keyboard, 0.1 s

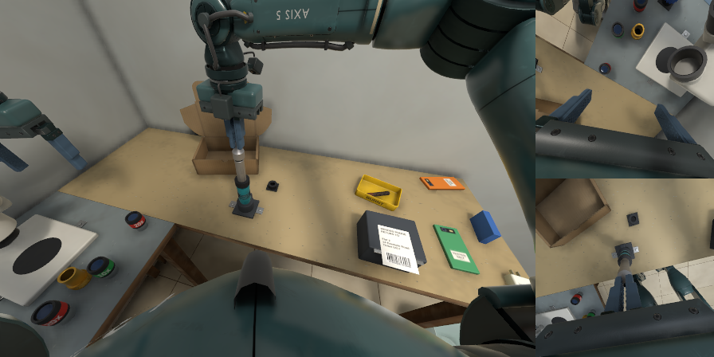R -69 231 338, -1 100 0, 95 1 -30, 6. L -449 240 276, 0 100 0, -100 0 -5, 110. Base. Head -3 46. Camera 482, 0 72 70, 100 0 0

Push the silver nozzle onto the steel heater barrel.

R> f3 x6
